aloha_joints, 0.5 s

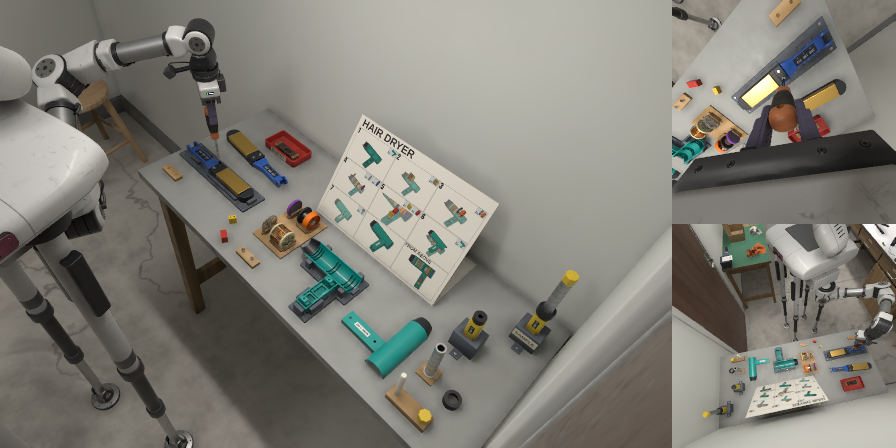R joints -53 107 68 107 67 105 162, 672 -30 210, 1 0 -100, 67 74 0, 31. Torso joints 507. Base. Camera -141 -793 1021, 60 27 -75, 48 -87 7
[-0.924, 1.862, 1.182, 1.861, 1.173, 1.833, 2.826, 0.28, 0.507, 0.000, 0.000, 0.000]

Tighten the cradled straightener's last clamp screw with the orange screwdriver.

[-0.943, 1.925, 1.210, 1.846, 1.123, 1.793, 2.451, 0.19, 0.507, 0.000, 0.000, 0.000]
